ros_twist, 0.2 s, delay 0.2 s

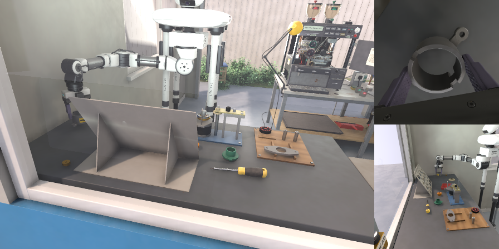R 695 -402 71, 0 0 -100, -86 51 0, 77. Base. Camera 1575 303 517, -89 -18 -43, -22 97 4

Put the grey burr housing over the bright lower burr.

twist: {linear: {x: -0.045, y: 0.276, z: 0.069}, angular: {x: 0.00, y: 0.02, z: 1.45}}
gripper: {position: 0.060}
cmd_vel: {linear: {x: 0.000, y: 0.000}, angular: {z: 0.00}}
